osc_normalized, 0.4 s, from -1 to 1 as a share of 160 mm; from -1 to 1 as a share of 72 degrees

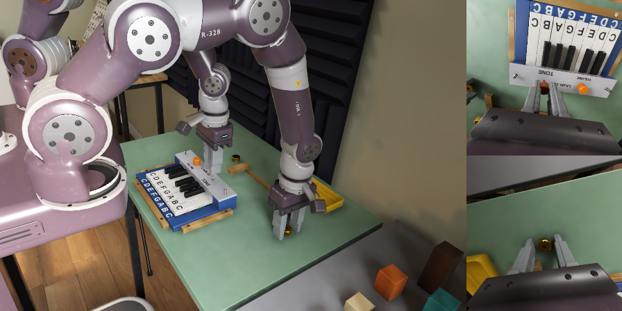R 453 -260 13, 0 0 -100, -100 0 0, 40. L 375 -49 90, -1 1 -100, 1 100 1, 19. Base. Camera 16 -668 541, 48 71 -50, 84 -54 5

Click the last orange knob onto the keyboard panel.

[0.000, 0.000, 0.000, 0.000, 0.000, 0.000, 0.15, 0.001, 0.003, -0.144, 0.000, 0.000, 0.000, 1.00, 0.000, 0.000, 0.000]
